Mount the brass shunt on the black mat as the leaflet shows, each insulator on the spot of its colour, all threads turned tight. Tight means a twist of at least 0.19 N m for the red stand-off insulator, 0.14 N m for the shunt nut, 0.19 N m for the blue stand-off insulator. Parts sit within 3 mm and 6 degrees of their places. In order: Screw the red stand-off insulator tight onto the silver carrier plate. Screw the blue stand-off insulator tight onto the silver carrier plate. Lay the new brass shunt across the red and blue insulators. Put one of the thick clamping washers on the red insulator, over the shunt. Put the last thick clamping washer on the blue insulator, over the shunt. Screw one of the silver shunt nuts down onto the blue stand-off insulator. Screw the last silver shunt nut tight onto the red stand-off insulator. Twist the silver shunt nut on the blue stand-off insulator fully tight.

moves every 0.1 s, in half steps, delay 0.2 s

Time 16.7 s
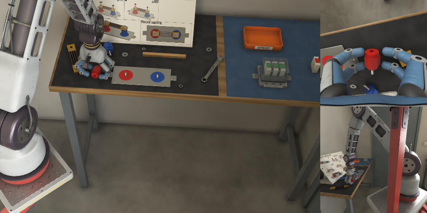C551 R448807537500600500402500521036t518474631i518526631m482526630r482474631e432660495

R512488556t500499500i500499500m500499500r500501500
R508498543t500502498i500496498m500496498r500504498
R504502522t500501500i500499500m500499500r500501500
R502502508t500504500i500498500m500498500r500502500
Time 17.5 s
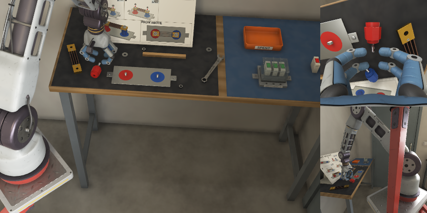C551 R451801550500600500402500521024t518479630i518519630m482518630r482481630e431662497

Rt500504499i500495498m500495498r500505498
Rt500501501i500502501m500501501r500499501
R500502500
R502516499500502500500i500504502
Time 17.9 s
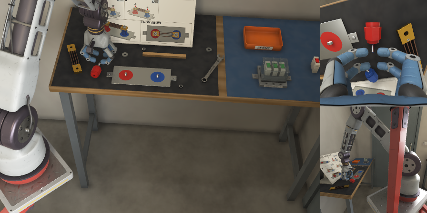C551 R451801550500600500402500521015t518483629i518514628m482514629r482486629e431662497

R502530499r500498501
R502532499500502500500
R500526500
R500518500
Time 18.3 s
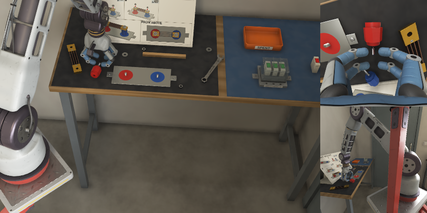C551 R451804550500600500403500522020t518482631i518518630m482517631r482483630e432663498

R500514500
hold
hold
Rt500503500i500499500m500498500r500502500
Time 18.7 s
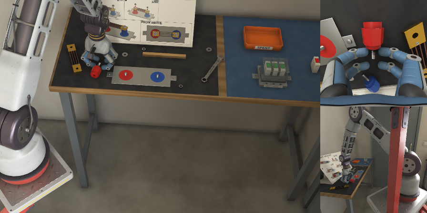C551 R451808550500600500403500523020t518482631i518518630m482517631r482482631e433666501

Rt500506500i500495500m500495500r500505500
Rm500495500
Rt500504500i500495500m500495500r500505500
Rt500503500i500495500m500495500r500505500
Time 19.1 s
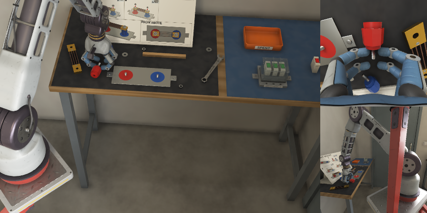C551 R451808550500600500403500523013t518486631i518516630m482515631r482485631e433666501

Rt500503500i500495500m500495500r500505500
Rt500503500i500495500m500495500r500505500
Rt500504500i500495500m500495500r500505500
Rt500502500i500495500m500496500r500505500
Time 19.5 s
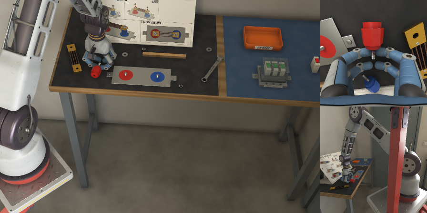C551 R451808550500600500403500523004t518490631i518510631m482509631r482491631e433666501

Rt500501498i500498498m500498498r500502498
Ri500498498m500498498r500502498
Rt500503498i500496498m500496498r500504498
Rm500496498
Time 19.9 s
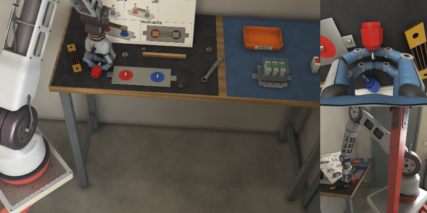C551 R451808550500600500403500523000t518491631i518507631m482507631r482493631e433666501

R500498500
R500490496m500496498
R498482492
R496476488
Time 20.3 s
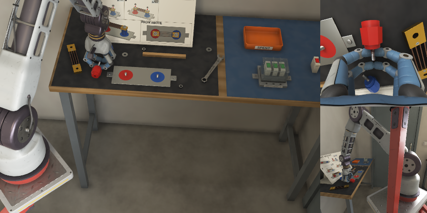C551 R451808550500600500403500523000t518493630i518505630m482506631r482494631e433666501

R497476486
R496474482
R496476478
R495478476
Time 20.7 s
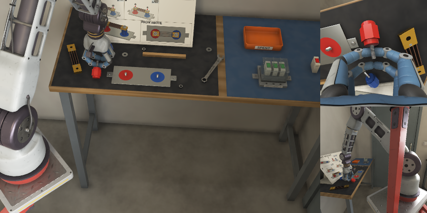C551 R451803547500600500403500523000t518493630i518505630m482506631r482494631e432662497

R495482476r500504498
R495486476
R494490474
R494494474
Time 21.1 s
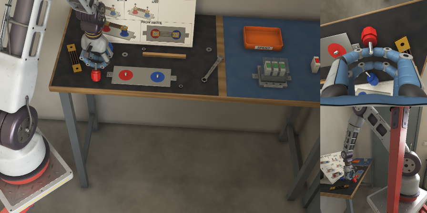C551 R449799542500600500403500523000t518493630i518506630m482506631r482494631e431658493

R495494476r500503498
R497498486t500497500i500503500m500501499r500498499
Rt500490501i500511500m500510500r500489500
Rt500485501i500517500m500516500r500484500
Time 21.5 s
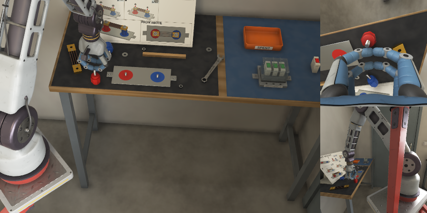C551 R448797537500600500403500523000t518493630i518506630m482506631r482494631e430655489

Rt500487500m500515500r500485500
Rr500491500
Rt500497500
hold
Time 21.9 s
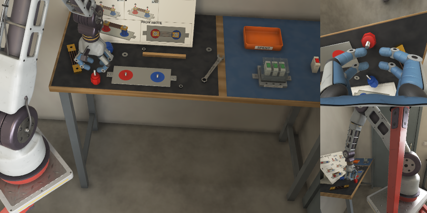C551 R448797537500600500403500523027t518478631i518521630m482521630r482479630e430655489

hold
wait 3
R504500476
R508500454
R505502453
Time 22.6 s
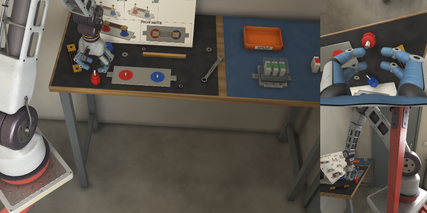C551 R448797537500600500403500523031t518476631i518523630m482523630r482477631e430655489

R499510467
R498520483
R499528494
R500530500
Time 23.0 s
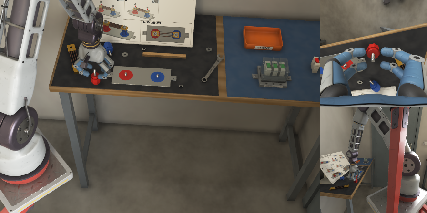C551 R449798529500600500403500523031t518476631i518523630m482523630r482477631e431653486

R500528500
R501520502
R500514500
R500506500
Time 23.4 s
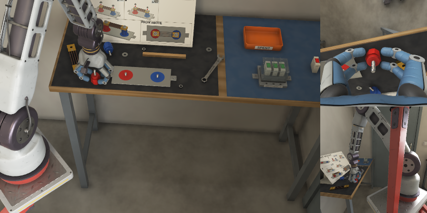C551 R449804528500600500403500523031t518476631i518523630m482523630r482477631e432656490

hold
hold
Rt500505499i500497500m500497500r500503500
Rt500507499i500495500m500495500r500505500
Rr500505500
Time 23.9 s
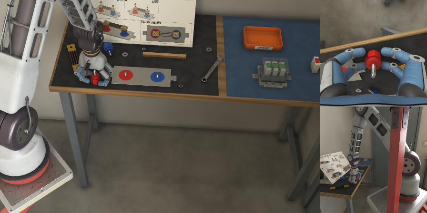C551 R449806528500600500403500523031t518476631i518523630m482523630r482477631e433657491

Rt500503500i500495500m500495500r500505500
Ri500495500m500495500r500505500
Rt500502500
Rt500503500m500501500r500500499
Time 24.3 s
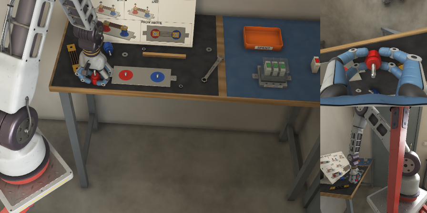C551 R449806528500600500403500523020t518482630i518519630m482519630r482481631e433657491

Rt500500499i500498499m500497499r500503499
Rt500502498i500493496m500492496r500508496
Rt500503497i500491495m500490495r500510495
hold
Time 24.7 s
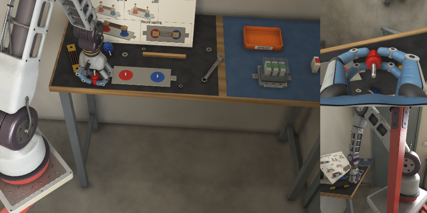C551 R449806528500600500403500523016t518484631i518516631m482517631r482483631e433657491

Rr500509496
Ri500494497
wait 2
R500492500
R505484502500494500500
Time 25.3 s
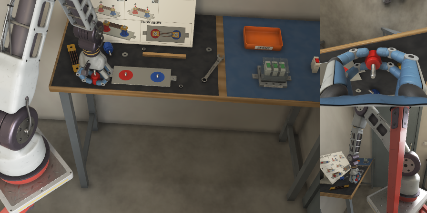C551 R449806528500600500403500523014t518483629i518514630m482516630r482484630e433657491

R532474511500464500500
R563470522500432500500
R580472527498414501500t500504498i500493496
R583480528498412501500t500505498i500492496m500490495r500510495
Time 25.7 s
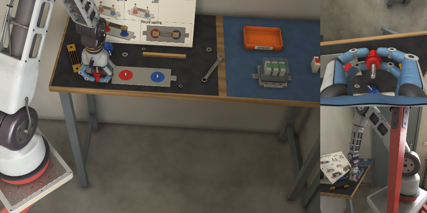C551 R451803529500600500401500513014t518483629i518514630m482516630r482484630e433656489

R578488526500420500500t500506497i500491495m500488494r500512494
R567494522502430499500i500490495
R551504517500444500500
R538510513499458498500
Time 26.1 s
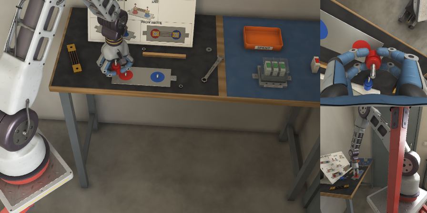C551 R470798535499600500414500450014t519484629i518514630m482516630r482484630e441658488

R519508506499478498500
R505502502502492499500
R500500500
hold
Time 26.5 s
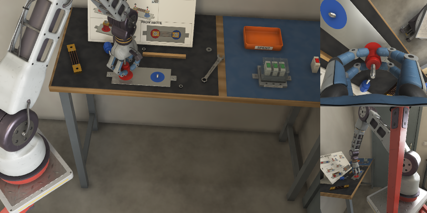C551 R476800537500600500429500430014t519484630i518514630m482516630r482484630e445661489

hold
hold
R500504500
R502508499
R502510499
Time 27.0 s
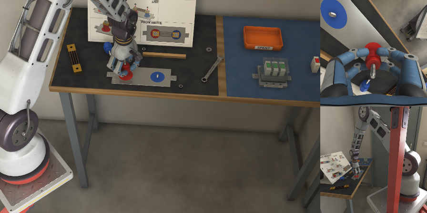C551 R476800537500600500429500430014t519484630i518514630m482516630r482484630e446661489

R500510500
R500512500
R500514500
R500512500
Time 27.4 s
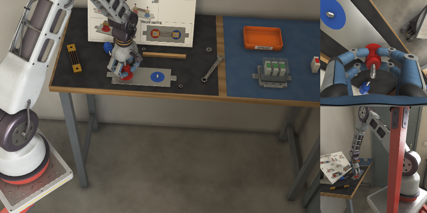C551 R476802537500600500429500430014t519484630i518514630m482516630r482484630e446662490

R500510500
hold
R500504500
hold
hold
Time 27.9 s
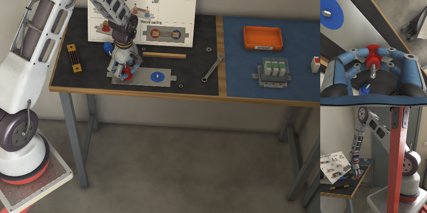C551 R476804537500600501429500430014t519484629i518514630m482516630r482484630e447663491

R500502500498544501500
R500502500498586501500
R500502500500608500500
R500502500500610500500
R500502500500610500500
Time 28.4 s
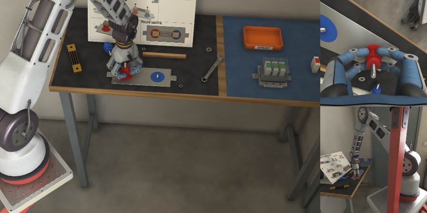C551 R476804537500600500408500461014t519484629i518514630m482516630r482484630e447664491

R498502501500610500500
R498502501500610500500
R498502501498610501500
R500502500498610501500
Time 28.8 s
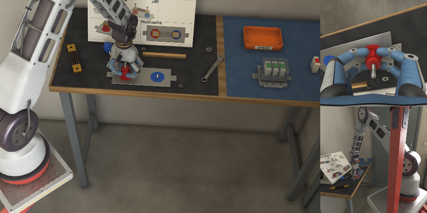C551 R476804537500600501407500537014t519484629i518514630m482516630r482484630e447663491

R500502500500610500500
R498502501500610500500
R498502501500610500500
R498502501500610500500
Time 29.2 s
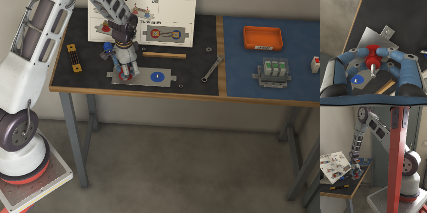C551 R476804537500600500460500592014t519484629i518514630m482516630r482484630e447664491

R498502501500610500500
R498502501500610500500
R498502501500608500500
R498502501502608499500
